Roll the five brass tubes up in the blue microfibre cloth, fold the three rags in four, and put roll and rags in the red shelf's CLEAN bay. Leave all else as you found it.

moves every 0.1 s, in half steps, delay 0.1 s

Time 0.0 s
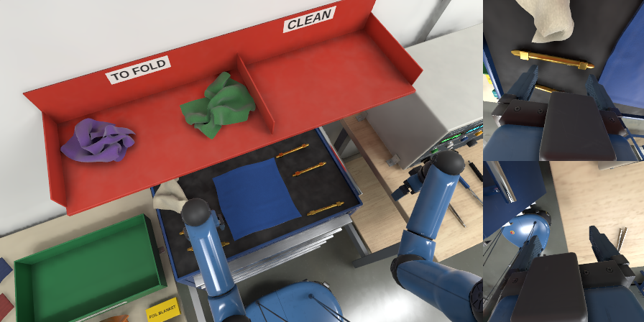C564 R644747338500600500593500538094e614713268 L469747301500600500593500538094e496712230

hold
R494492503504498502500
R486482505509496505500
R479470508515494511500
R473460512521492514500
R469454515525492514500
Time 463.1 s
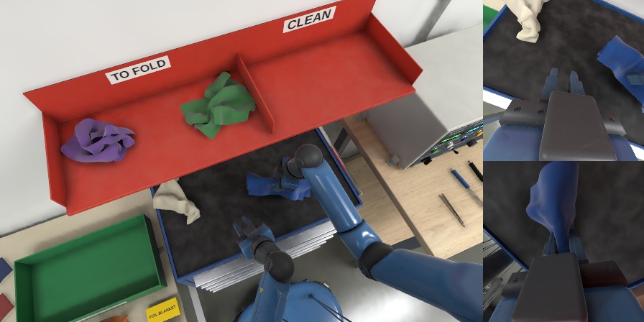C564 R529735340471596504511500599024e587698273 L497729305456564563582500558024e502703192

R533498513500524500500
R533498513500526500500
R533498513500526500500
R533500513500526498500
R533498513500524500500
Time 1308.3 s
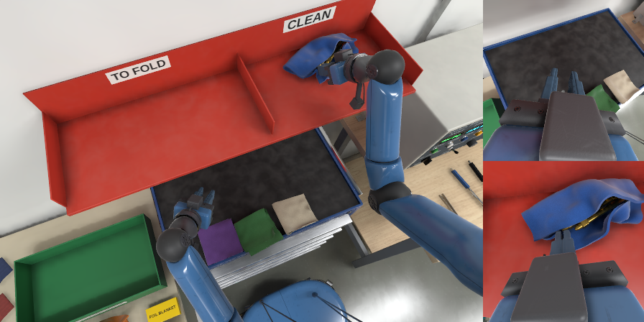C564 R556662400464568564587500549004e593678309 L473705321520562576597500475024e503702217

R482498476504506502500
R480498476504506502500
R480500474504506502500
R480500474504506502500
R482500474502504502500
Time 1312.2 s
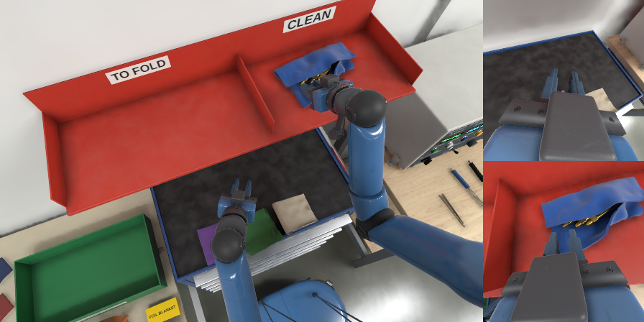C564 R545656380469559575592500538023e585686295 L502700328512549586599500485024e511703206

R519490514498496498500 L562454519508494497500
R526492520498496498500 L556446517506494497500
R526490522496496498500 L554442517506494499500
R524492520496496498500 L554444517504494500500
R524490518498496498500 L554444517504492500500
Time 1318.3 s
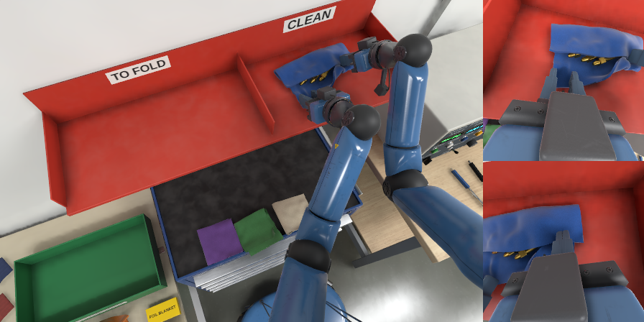C564 R574662411464570562586500551000e602674315 L544663377469558575592500538026e537671270

hold
L500504502
L500506502
L500506502498500500497
hold
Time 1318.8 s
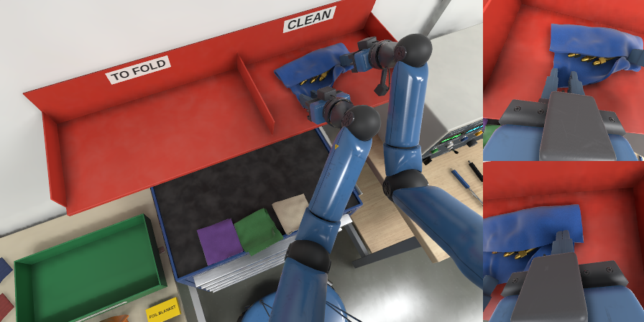C564 R574662411464570562586500551000e602674315 L544663377469558575592500538023e537672270

L498506502498500498497
hold
L498506500498500500497
hold
L500506502500500500497
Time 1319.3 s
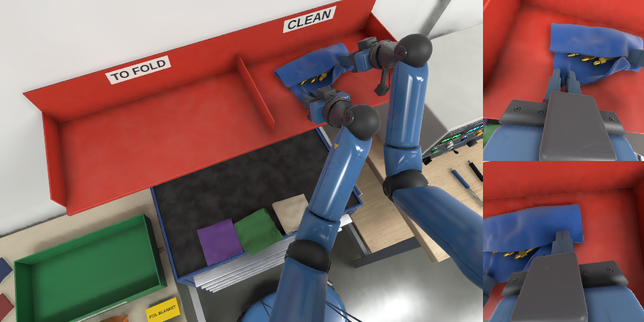C564 R574662411464570562586500551000e602674315 L544663377470558575593499538015e537671270

hold
L500506500498500500497
hold
L500506502498500500497
hold
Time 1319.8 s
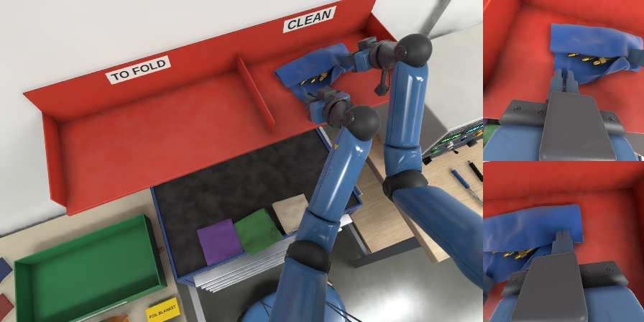C564 R574662411464570562586500551000e602674315 L544663377470558575593499538009e537672270

hold
L500508502
L500508502498500500497
hold
hold
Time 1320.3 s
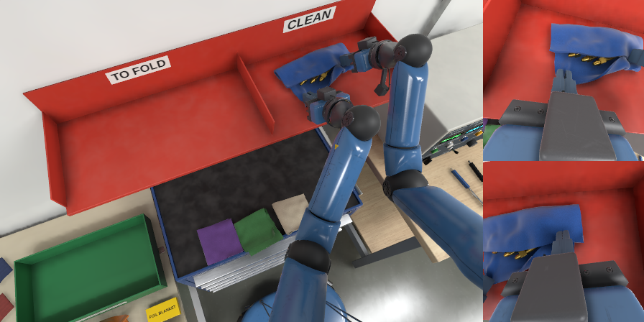C564 R574662411464570562586500551000e602674315 L544663377469558575592500538004e537672270

hold
L500506502
L500506502498500500507
hold
L500508502
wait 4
R502504496
R505504490
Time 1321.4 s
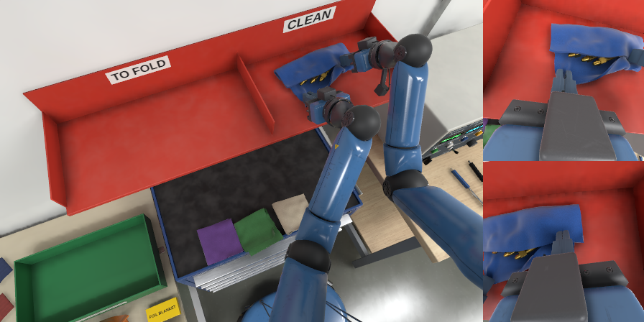C564 R574662410464570562586500551000e602674315 L544663377469558575592500538004e537671270

R509506485500502500500
R512506481
R514506479500502502500
R516506478502504502500
R516504478502504502500
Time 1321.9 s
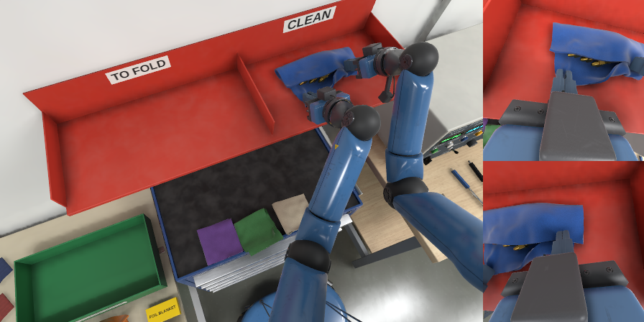C564 R576662405464569563587500549000e603677312 L544663377469558575592500538004e537671270

R516506476502504502500
R518506478
R518506478502502502500
R516506478504502502500
R516506478502502502500
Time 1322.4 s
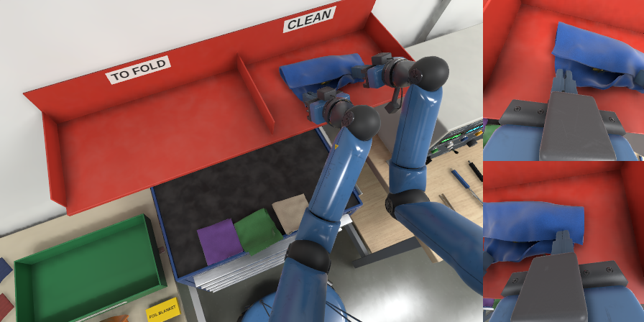C564 R581662399465565567588500547000e605682306 L544663377469558575592500538004e537671270

R515506483500502502500
R511508487500502502500
R505506493500500500500
hold
hold
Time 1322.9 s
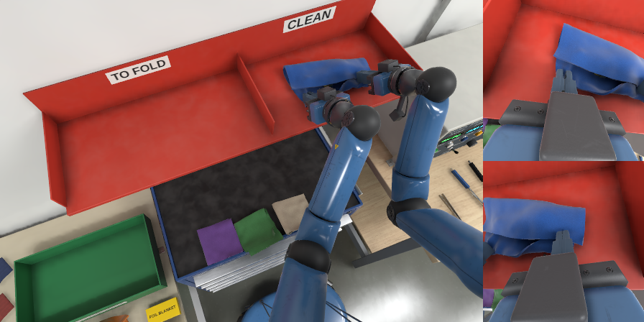C564 R583662395465563569589499546000e607685302 L544663377469558575592500538004e537671270

hold
L500502496498500500504
L501498490
L503496484
L504494478
L504496476
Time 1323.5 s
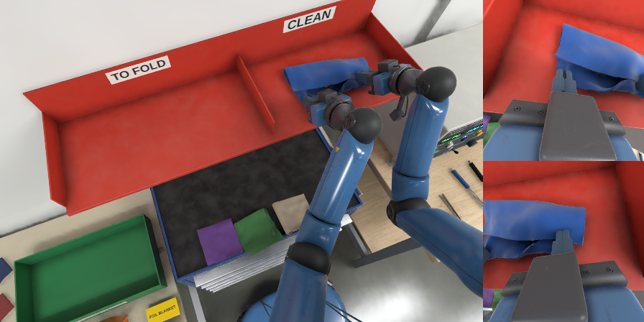C564 R583662395465563569589500546000e607685302 L544663374469559575593500538004e537672269

L504498478
L504500478
L504502478502500500500
L504502480
L503502486
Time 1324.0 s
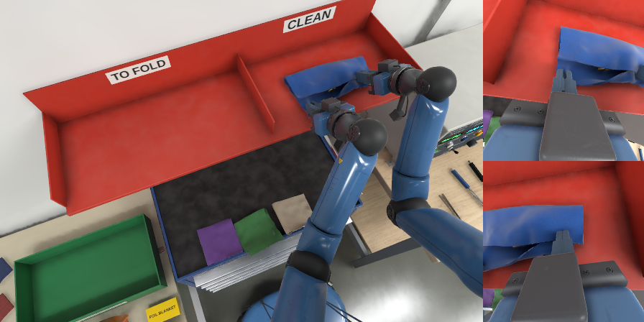C564 R583662395464563569589500546000e607685302 L546662367470558576593499538004e537676265

L501500494
hold
hold
R502500502498500500518
R504490502
R509484505
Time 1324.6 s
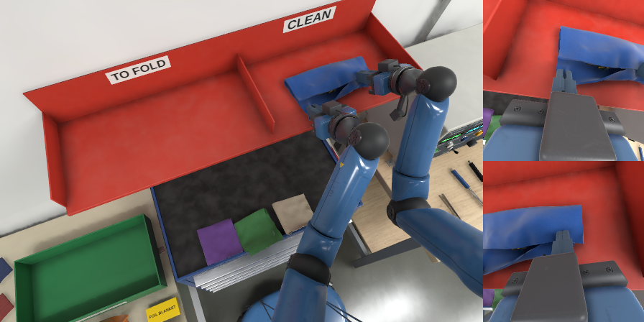C564 R583662395464563569589500546000e607685302 L546662366469558575593499538004e537677264

R513480511500502500500
R516484517498504500500
R518490520498504500500
R516494519498504498500
R511498515
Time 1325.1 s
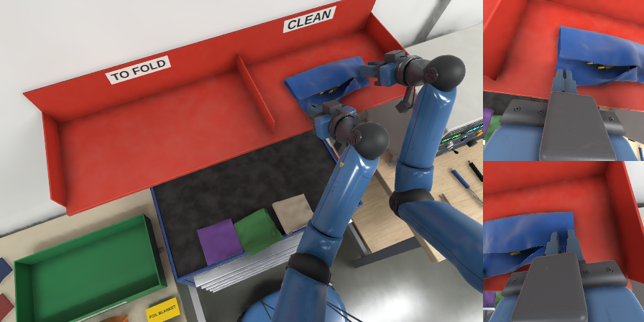C564 R587658399466564569590501544018e608682307 L546662366469558575593500538004e537677264

R507498507500502500500
hold
hold
hold
hold
R500502502
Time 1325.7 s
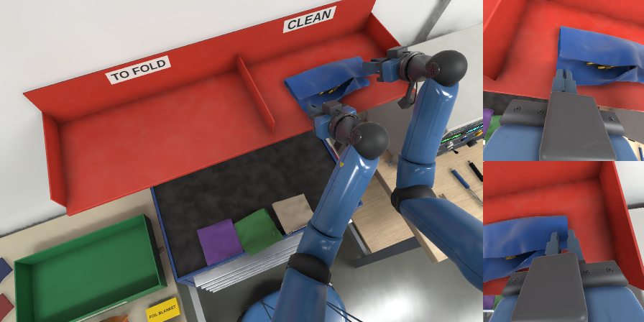C564 R589658401467565569590500543018e609680308 L546662366469558575593500538004e537677264

R503506506
R507510507502500500500
R507512507
R505514506
R504514502
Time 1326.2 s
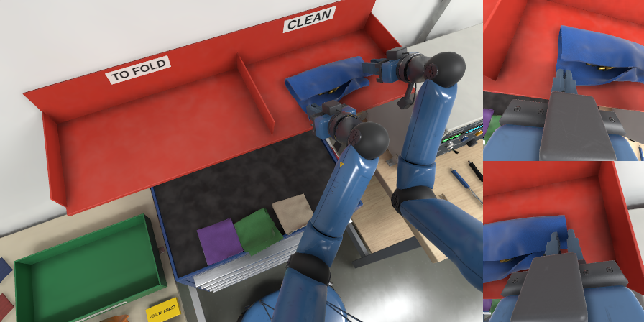C564 R590660402467564569590500543018e609681308 L546663366469558575593500538004e537677264

R502512500
R502510500
hold
R500504500
hold
